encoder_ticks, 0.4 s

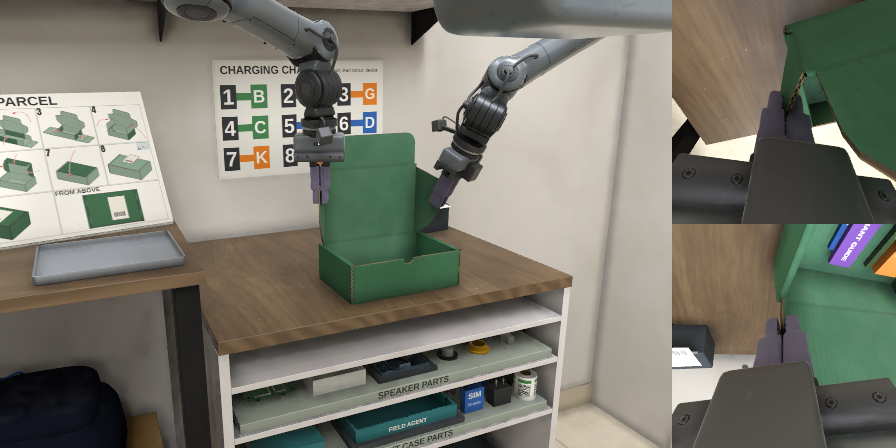R joints 75 52 -114 114 -33 -37 -66, 458 -197 159, 44 16 -88, -34 94 0, 6. L joints 79 19 -100 85 -73 -11 124, 491 71 189, 4 -2 -100, -53 -85 0, 6. Torso joints 636. Base. Camera -471 575 414, 84 -47 -25, -49 -87 -1
2905,2642,754,3350,1674,1625,1302,6,2947,2261,908,3014,1215,1926,3454,6,636,0,0,2048

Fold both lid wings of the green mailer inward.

2863,2555,808,3349,1526,1482,1616,0,2950,2245,892,3044,1226,1897,3693,0,636,0,0,2048
